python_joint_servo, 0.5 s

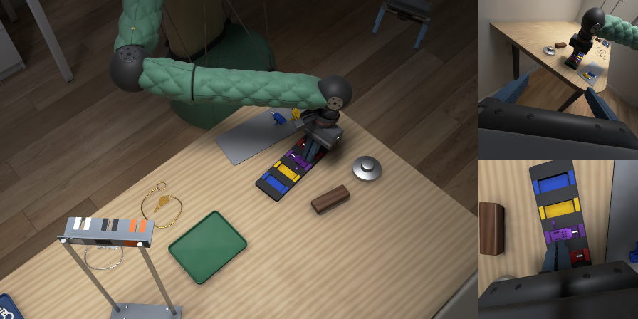R joints 90 52 -92 92 -106 101 -52, 848 -427 775, 0 -34 -94, -100 -2 1, 3. L joints 50 26 -37 107 -102 60 -9, 816 -32 896, 29 -88 -38, -92 -37 15, 110. Torso joints 451. Camera 1289 -1071 1963, -40 36 -84, 71 70 -4
right.servo_j([1.567, 0.907, -1.602, 1.603, -1.851, 1.756, -0.912])
right.gripper.move(0.003)
left.servo_j([0.871, 0.461, -0.643, 1.863, -1.776, 1.056, -0.152])
left.gripper.move(0.110)
torso.move(0.451)

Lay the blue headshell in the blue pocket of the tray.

right.servo_j([1.579, 0.913, -1.595, 1.618, -1.842, 1.773, -0.908])
right.gripper.move(0.015)
